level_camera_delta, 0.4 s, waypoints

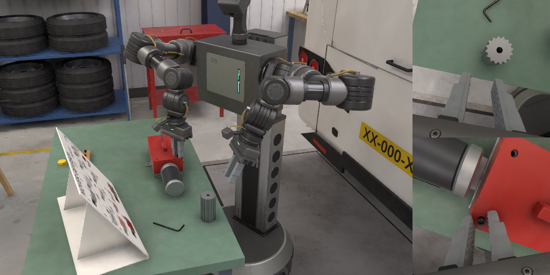R -111 704 1286, 0 100 0, -76 0 64, 18. L 67 627 999, -41 91 -10, -24 0 97, 27. Base. Camera 1633, 0 45 90, 100 1 0

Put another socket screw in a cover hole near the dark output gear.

R498483501500500500500 L500500501499500502500 B500500501
